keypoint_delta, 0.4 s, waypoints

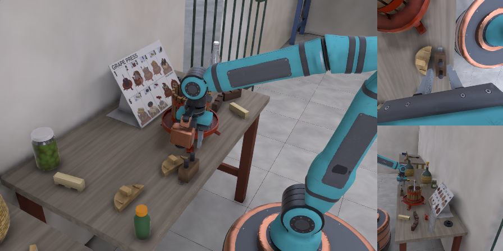R 42 708 977, 0 100 0, 95 0 -31, 34. Camera 837, 2 55 84, 100 -4 0

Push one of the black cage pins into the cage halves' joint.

R501547499499500500499501501
